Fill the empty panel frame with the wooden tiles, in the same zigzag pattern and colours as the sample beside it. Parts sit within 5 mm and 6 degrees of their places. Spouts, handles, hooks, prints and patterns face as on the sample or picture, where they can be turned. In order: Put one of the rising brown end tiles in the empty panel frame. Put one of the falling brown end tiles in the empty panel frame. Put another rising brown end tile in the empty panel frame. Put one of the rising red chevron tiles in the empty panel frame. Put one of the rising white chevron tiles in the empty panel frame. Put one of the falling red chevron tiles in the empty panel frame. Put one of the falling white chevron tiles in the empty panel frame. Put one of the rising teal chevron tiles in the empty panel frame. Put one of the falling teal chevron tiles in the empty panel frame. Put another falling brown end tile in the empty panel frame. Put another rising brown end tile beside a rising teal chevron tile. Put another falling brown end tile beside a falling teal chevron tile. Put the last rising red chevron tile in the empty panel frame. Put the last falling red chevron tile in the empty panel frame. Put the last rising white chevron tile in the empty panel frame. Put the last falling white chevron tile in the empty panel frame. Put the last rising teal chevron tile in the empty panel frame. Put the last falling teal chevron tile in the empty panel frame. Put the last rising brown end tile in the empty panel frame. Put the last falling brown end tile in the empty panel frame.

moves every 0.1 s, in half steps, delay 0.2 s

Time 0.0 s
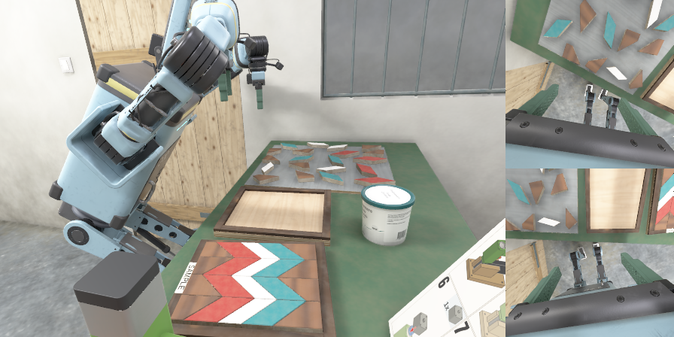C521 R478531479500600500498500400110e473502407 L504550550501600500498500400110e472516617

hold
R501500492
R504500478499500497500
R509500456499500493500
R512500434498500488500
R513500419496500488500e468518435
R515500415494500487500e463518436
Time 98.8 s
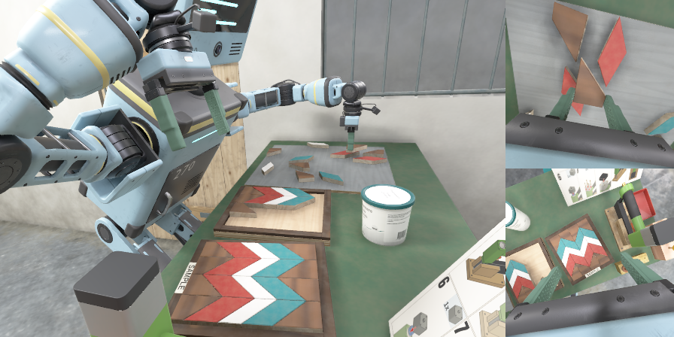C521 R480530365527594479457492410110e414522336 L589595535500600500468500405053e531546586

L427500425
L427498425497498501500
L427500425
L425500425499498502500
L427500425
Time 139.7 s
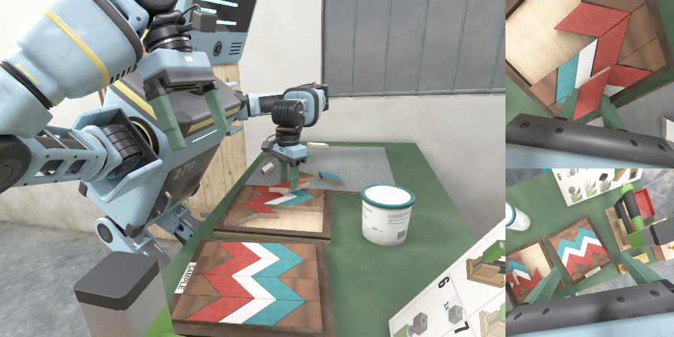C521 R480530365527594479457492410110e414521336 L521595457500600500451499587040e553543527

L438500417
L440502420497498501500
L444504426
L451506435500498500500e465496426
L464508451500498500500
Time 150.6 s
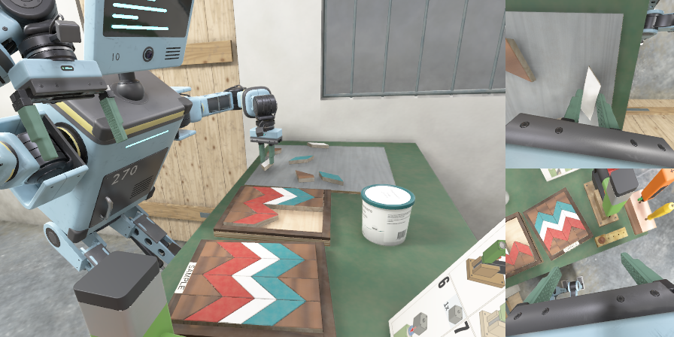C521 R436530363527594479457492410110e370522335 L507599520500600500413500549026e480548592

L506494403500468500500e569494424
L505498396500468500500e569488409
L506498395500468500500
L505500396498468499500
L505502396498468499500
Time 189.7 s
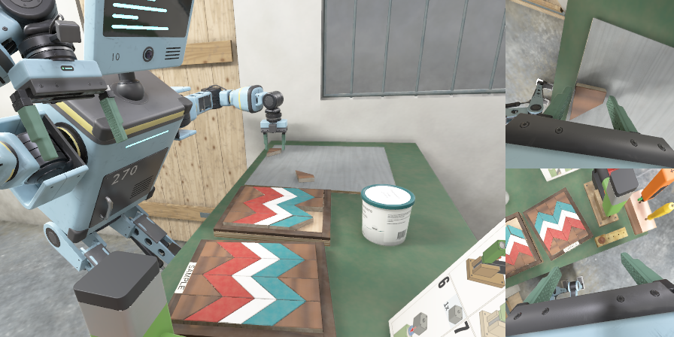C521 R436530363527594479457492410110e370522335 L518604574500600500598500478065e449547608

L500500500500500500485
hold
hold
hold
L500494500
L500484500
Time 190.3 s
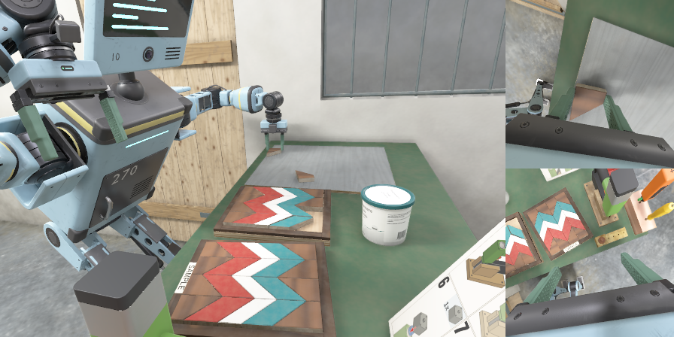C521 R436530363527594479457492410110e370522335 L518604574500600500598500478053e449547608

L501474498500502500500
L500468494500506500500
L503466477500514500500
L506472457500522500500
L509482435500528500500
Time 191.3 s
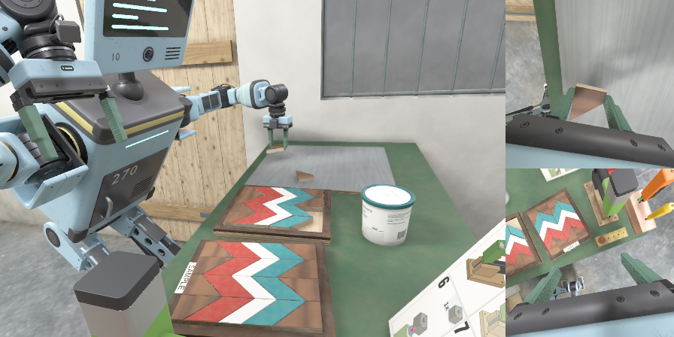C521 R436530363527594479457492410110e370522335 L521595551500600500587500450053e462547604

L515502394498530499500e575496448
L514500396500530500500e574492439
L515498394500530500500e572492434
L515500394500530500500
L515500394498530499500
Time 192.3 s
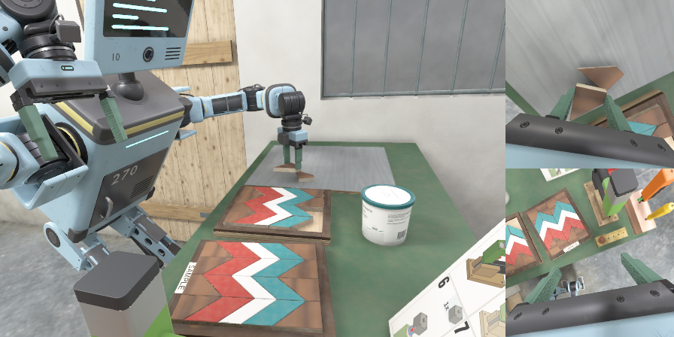C521 R436530363527594479457492410110e370522335 L529595493500600500546500411053e499546568

L515500394498530499500
L515504394500530500500
L515500394500532500500
L516500396498530499500
L515500394498530499500
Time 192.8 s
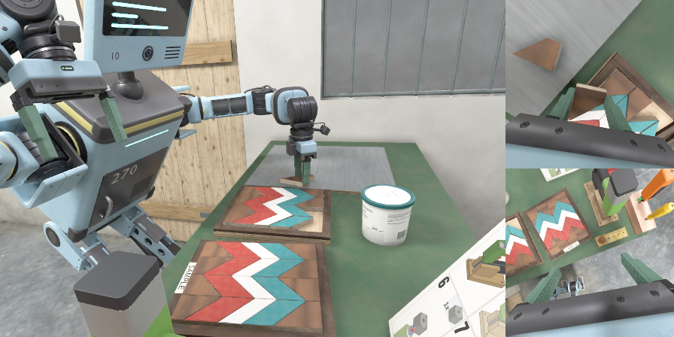C521 R436530363527594479457492410110e370521335 L533595465500600501520501402053e508545541

L515500394498530499500
L515502398498530499500e486494391
L514506406499530497500
L512506427501528498500
L507508449500522500500
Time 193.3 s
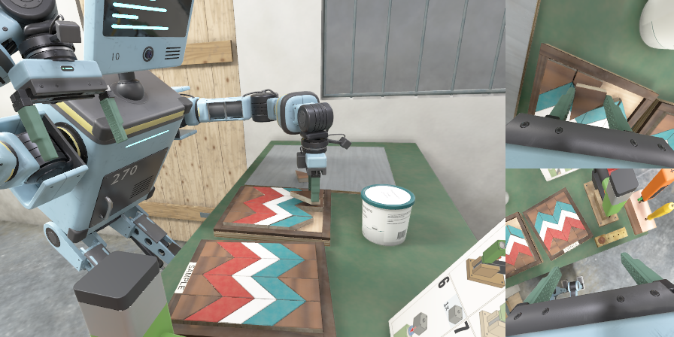C521 R436530363527594479457492410110e370521335 L536595437499600500491500400053e508545511

L505508472498514499500
L504506489498508499500
hold
L500502500
hold
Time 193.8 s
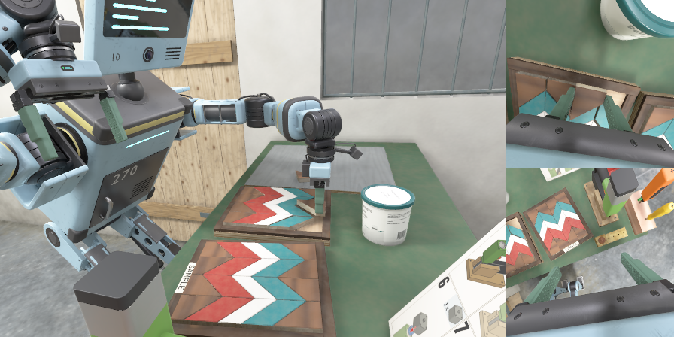C521 R436530363527594479457492410110e370522335 L538597427500600500476500403053e503546496

L500500500
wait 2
L498500499
L498502499
L500506500
L500510500
L497510501
L494508504
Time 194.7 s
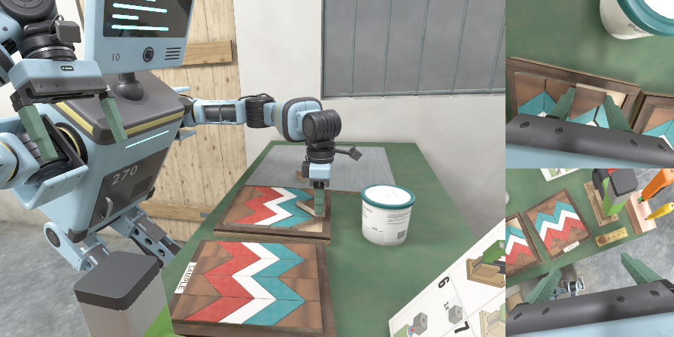C521 R436530363527594479457492410110e370522335 L538597427500600500476500403053e503546496

L493506506
L493506506
L496506505
L499508502
L500506500
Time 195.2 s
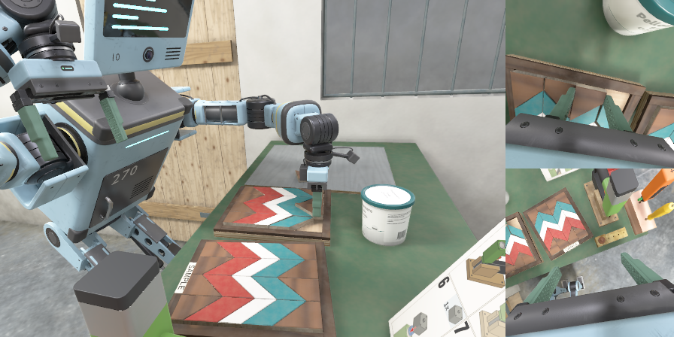C521 R436530363527594479457492410110e370522335 L536600428500600500476500403053e504548498

hold
L500502500
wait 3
L500500500500500500506
hold
hold
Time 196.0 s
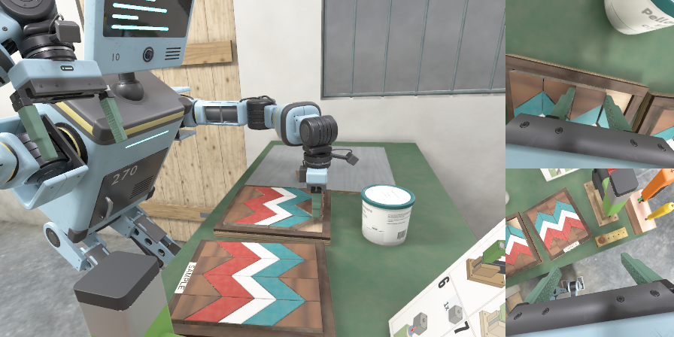C521 R436530363527594479457492410110e370522335 L536601428500600500476500403053e504548498

hold
hold
L500492500500502500500
L500484504500506500506
L501478513500516500500
L503480525500526500500
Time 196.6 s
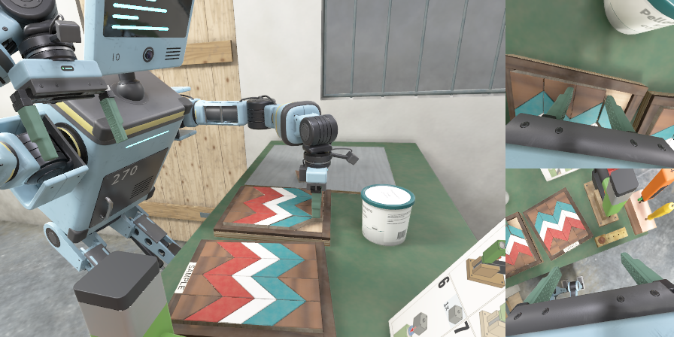C521 R436530363527594479457492410110e370522335 L536600428500600500475500403059e504548498

L503484542500532500500e514486545
L501490556500536500500
L502496565500536500500
L503500568500536500500
L502500570500536500500
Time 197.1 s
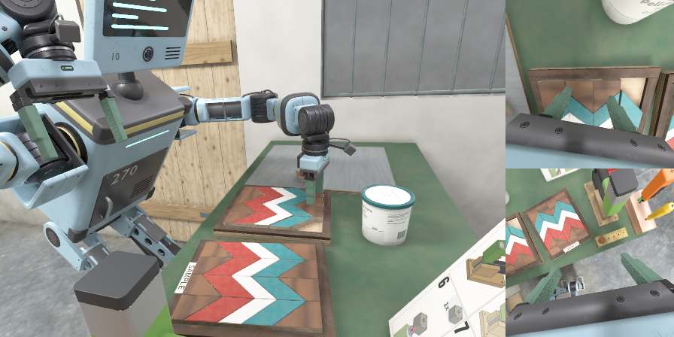C521 R436530363527594479457492410110e370521335 L537596439500600500450500413065e507545508

L502500570499536502500
L502500570499536502500
L502500570500536500500e500496569
L503500568502536501500e497494561
L505498569502536501500e494498564
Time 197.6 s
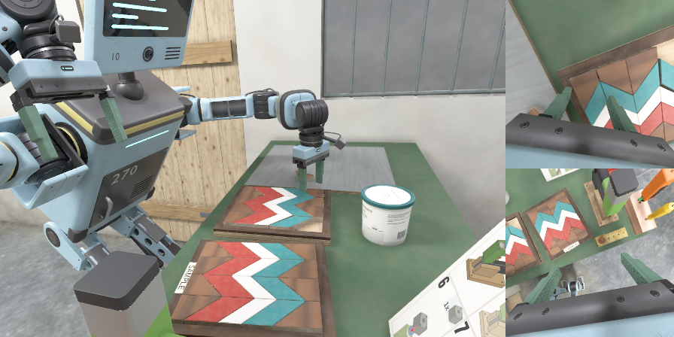C521 R436530363527594479457492410110e370522335 L537596457500600499424500435065e509546528

L505498569500536500500e491500565
L502502570500536500500e490502563
L502498570500536500500e486500561
L503500568502536501500e482502560
L503506564500536500500e482502555
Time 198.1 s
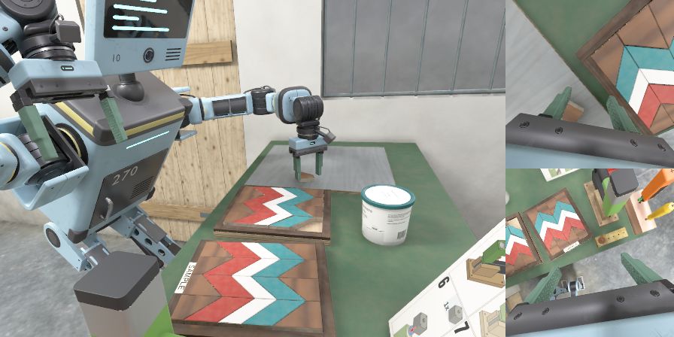C521 R436530363527594479457492410110e371522335 L538596476501600500407500464065e508546545

L502516555500536500500
L503520542502532501500
L502520527500524500500
L501516513500512500500
L500510504
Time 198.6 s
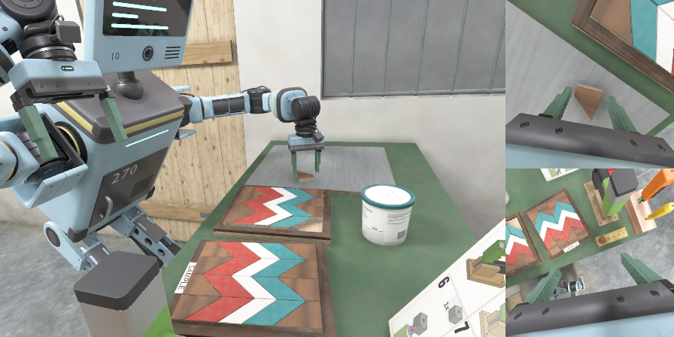C521 R436530363527594479457492410110e370521335 L539599490500600500400500495065e504547559

hold
L500502500500500500500
L500500500
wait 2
L501508503
L501514507
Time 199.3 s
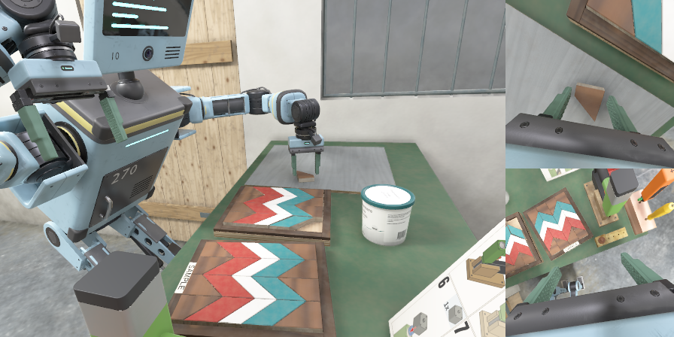C521 R436530363527594479457492410110e370521335 L539601492500600500400500499065e503548560

L501516507
L499512502
L500508500
L500504500
hold
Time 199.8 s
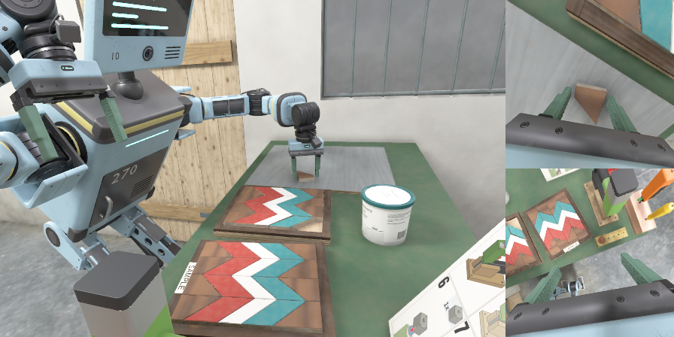C521 R436530363527594479457492410110e370521335 L539604492500600500400500499065e503549561

L500500500500500500485
hold
hold
hold
hold
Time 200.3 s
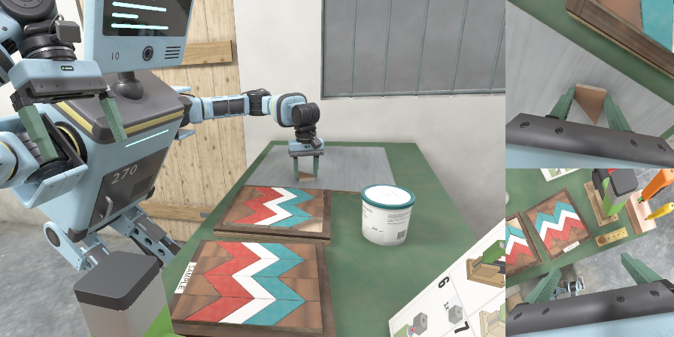C521 R436530363527594479457492410110e370521335 L539604492500600500400500499053e503549561

L500490500500500500496
L499480497
L500468496500496500500
L499464491500490500500
L499468476500480500500
L497478458502470501500
L497488438500466500500e518488449
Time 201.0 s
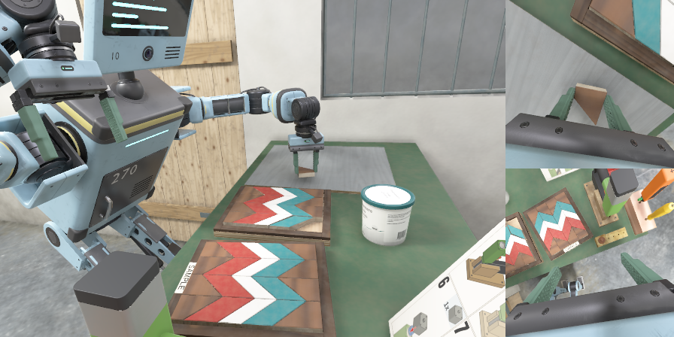C521 R436530363527594479457492410110e370521335 L539598492501600500400501495053e503547560

L495494422500464500500e519490437
L494498418500464500500e518496429
L495498416500466500500e515498424
L495502416500466500500e512498427
L494500418498464499500
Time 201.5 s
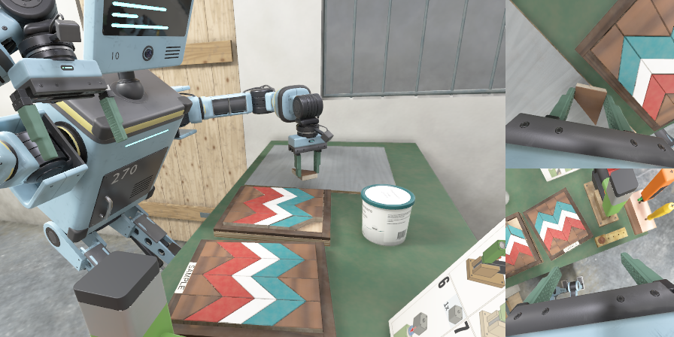C521 R436530363527594479457492410110e370521335 L538595475500600500406500465053e508545545

L494500418498464499500
L495498416500464500500
L493502415500466500500
L494500418501466498500
L494500418501466498500e485494419
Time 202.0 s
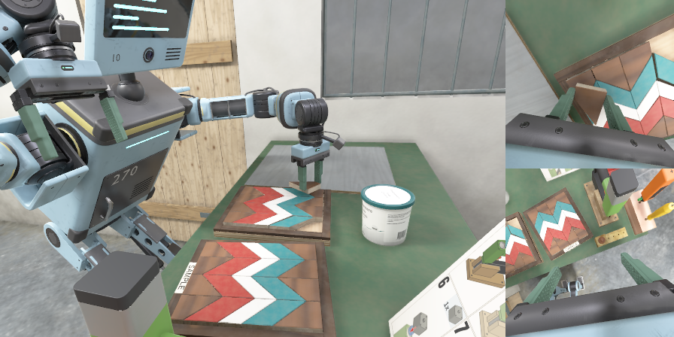C521 R436530363527594479457492410110e371522335 L536595454500600500421500439053e509545524

L495500416498464499500e481492413
L495500416498464499500
L494502418500466500500
L496504425500466500500
L496506434501466498500
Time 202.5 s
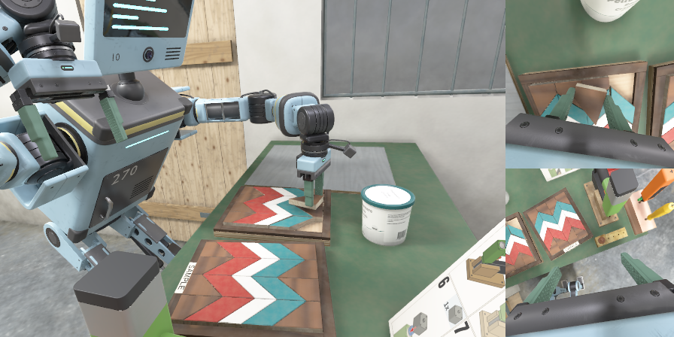C521 R436530363527594479457492410110e370522335 L535595432500600500445500416053e505544501

L496508451501470498500
L497508469500478500500
L501508486498488499500
hold
L500502500500498500500
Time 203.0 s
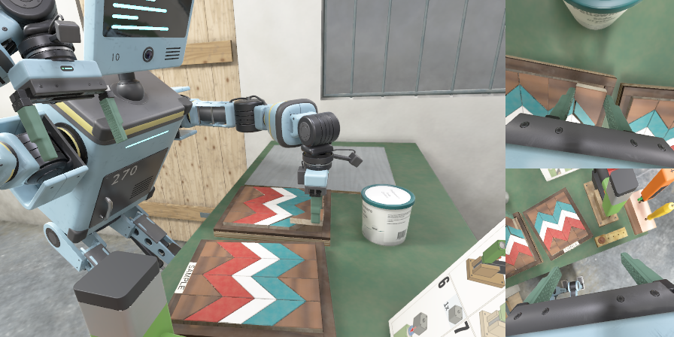C521 R436530363527594479457492410110e370522335 L533596414500600500474500403053e494545480

hold
hold
hold
hold
L500502500
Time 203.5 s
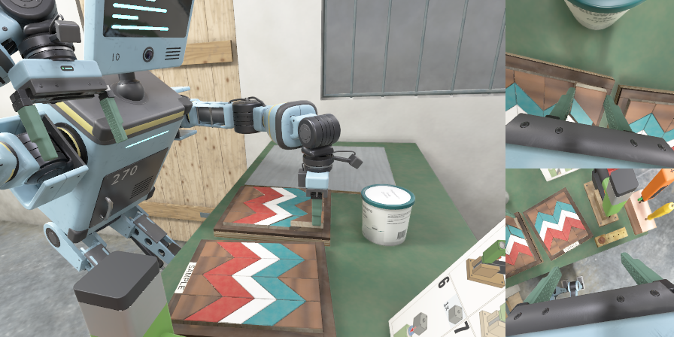C521 R436530363527594479457492410110e370522335 L533597413500600500476500403053e494546480

L498504499500502500500
L497506501
L497510501
L499512502
L499510504
L498506506
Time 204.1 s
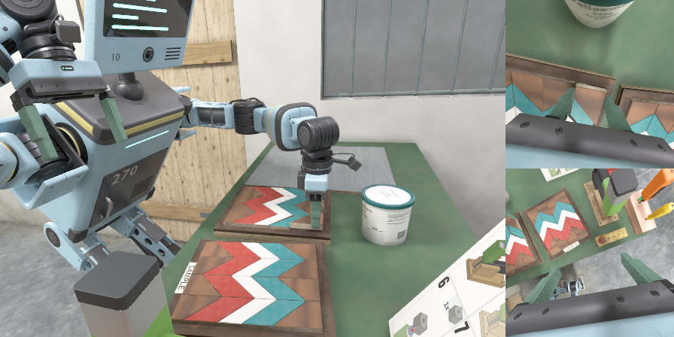C521 R436530363527594479457492410110e370522335 L533599413500600500475500403053e494547480

L498508506
L499510502
hold
hold
hold
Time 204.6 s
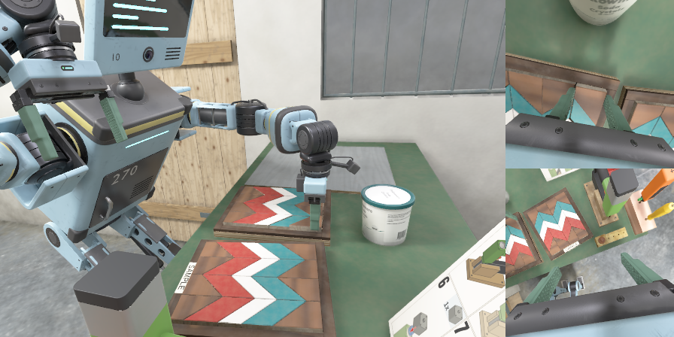C521 R436530363527594479457492410110e370522335 L533601414500600500476500403053e496548482

L498500499500500500510
L498500499500500500507
hold
hold
hold
L500494500
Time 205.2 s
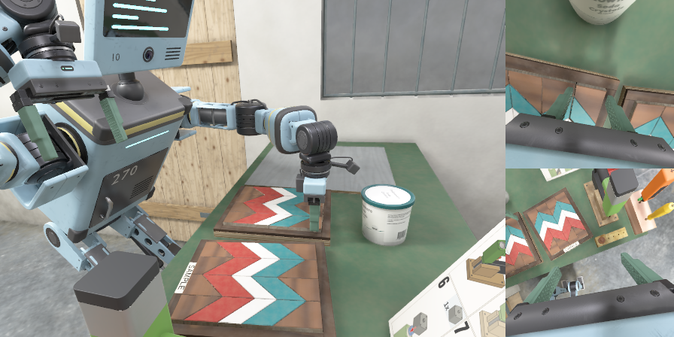C521 R436530363527594479457492410110e370522335 L532601414500600500476501403060e496548482

L497486501500500500540
L491468507500500500540
L482454512500500500540e517470528
L473442519500500500527
L462436524
L457436528
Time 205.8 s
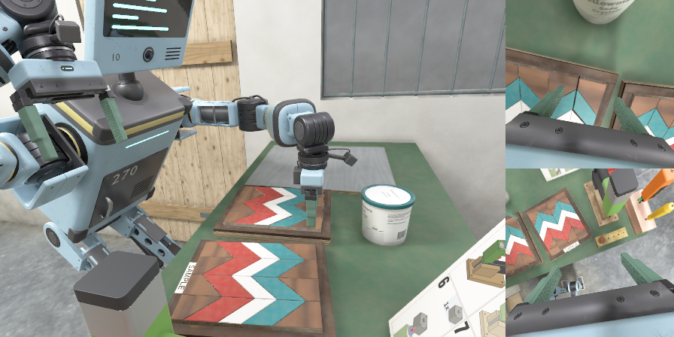C521 R436530363527594479457492410110e370522335 L530595416500600500476500403098e498544486

L451440530499500502500
L448442533
L446446532e511472541
L449452531e507468535
L457460528e506476528
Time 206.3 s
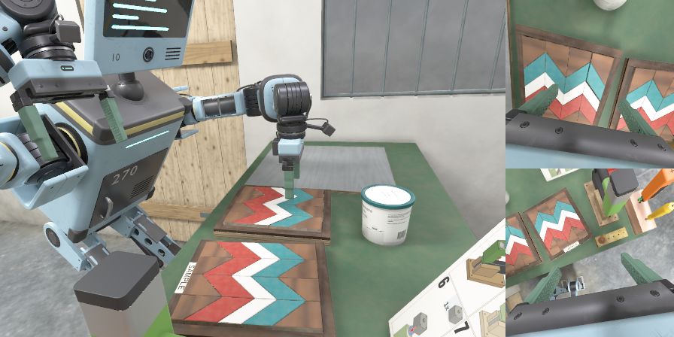C521 R436530363527594479457492410110e370522335 L518578423500600500476500403110e503537498

L468470520
L480486511
L491492505
hold
hold
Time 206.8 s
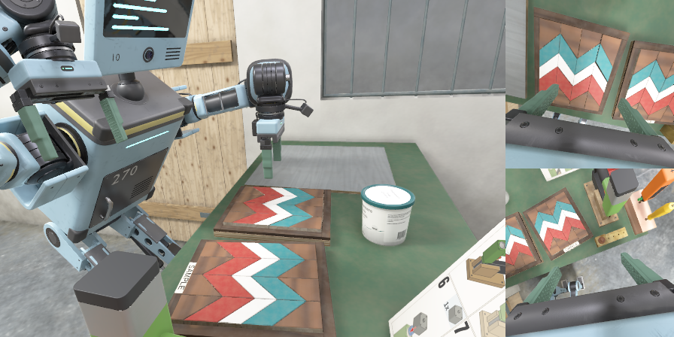C521 R436530363527594479457492410110e370522335 L508569430500600500476500403110e505531505

hold
hold
hold
hold
hold
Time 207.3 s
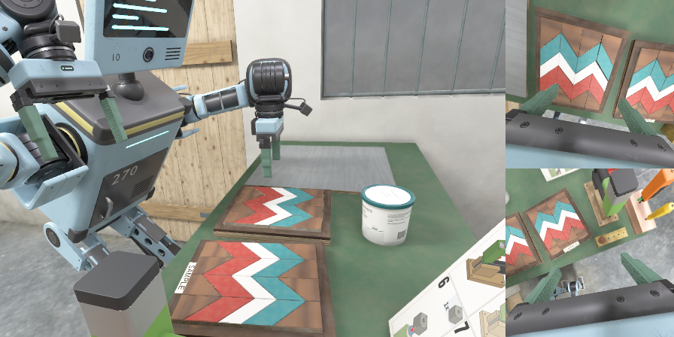C521 R436530363527594479457492410110e370522335 L508569430500600500476500403110e505531505

hold
hold
hold
hold
hold
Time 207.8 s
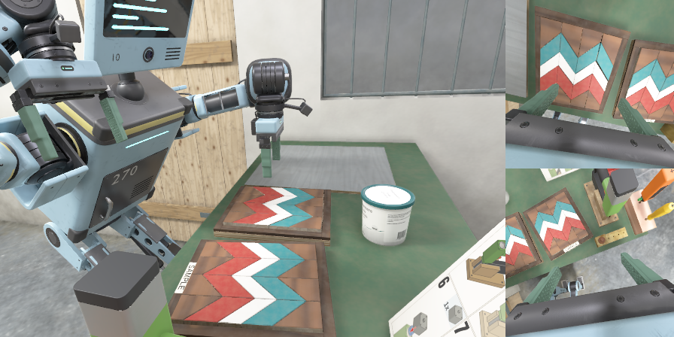C521 R436530363527594479457492410110e370522335 L508569430500600500476500403110e505531505

done
